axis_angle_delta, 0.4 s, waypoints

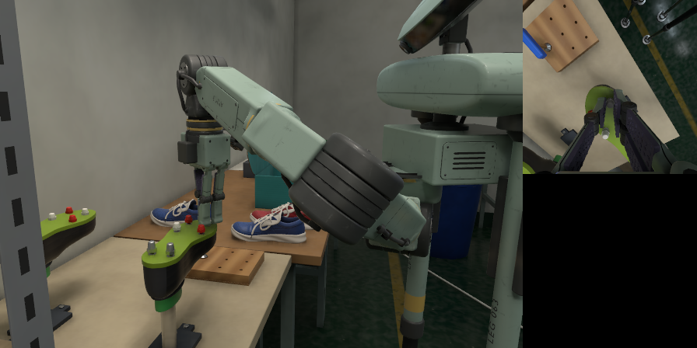R 580 -34 197, 0 0 -100, -55 84 0, 11. Camera 568 680 420, -12 -97 -21, -99 12 0

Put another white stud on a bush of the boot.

position: 0.1 0.0 -0.2; rotation: 0.00 0.00 -1.00 48.1; gripper: 0.3
